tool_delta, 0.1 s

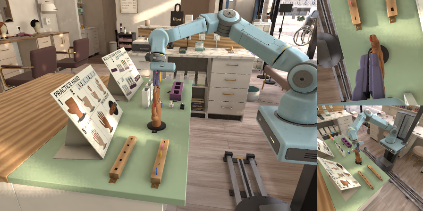R -11 279 881, -7 89 -46, -99 0 16, 1. Base. Camera 514, 0 40 92, 100 0 0

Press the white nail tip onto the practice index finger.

R499500503500500500499 B500500500
